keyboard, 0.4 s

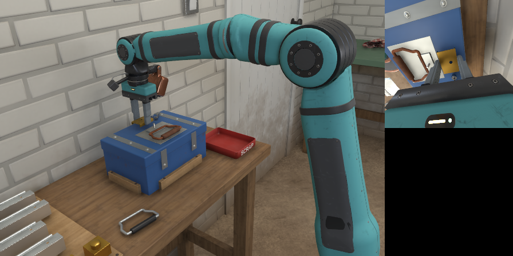R -180 446 1024, 0 100 -1, -79 1 62, 39. Camera 603, -2 43 90, 100 4 0

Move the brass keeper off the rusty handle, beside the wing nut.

> d1 f7 s1 x10
